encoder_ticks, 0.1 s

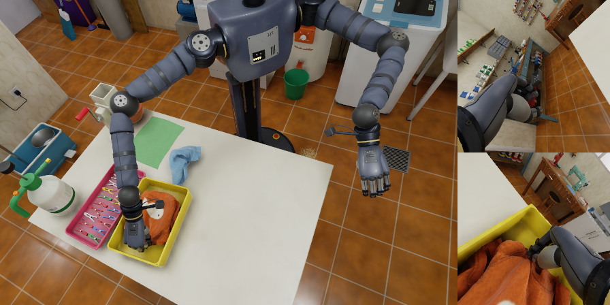R joints 61 79 -90 64 86 -26 20, 496 -684 901, 0 0 -100, 89 -46 0, 0, tips 15 43 123, 22 48 125, 5 50 125, -13 47 121, -27 49 110. L joints 84 25 -89 82 42 -48 38, 708 42 1073, 37 7 -93, -79 54 -28, 23, tips 15 -28 125, 21 -66 125, 4 -66 125, -12 -66 122, -28 -68 109. Torso joints 776. Base. Camera 889 -401 1879, -53 12 -84, 40 91 -12
2745,2951,1021,2771,3022,1749,2271,0,15,43,123,22,48,125,5,50,125,-13,47,121,-27,49,110,3003,2334,1031,2983,2528,1507,2478,23,15,-28,125,21,-66,125,4,-66,125,-12,-66,122,-28,-68,109,776,0,0,2048

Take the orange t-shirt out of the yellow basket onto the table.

2753,2961,1027,2784,3012,1736,2276,0,20,74,106,19,30,115,5,39,120,-13,47,122,-27,49,110,3003,2335,1031,2983,2528,1507,2479,24,15,-27,124,21,-66,126,4,-65,125,-12,-66,121,-27,-68,109,776,0,0,2048
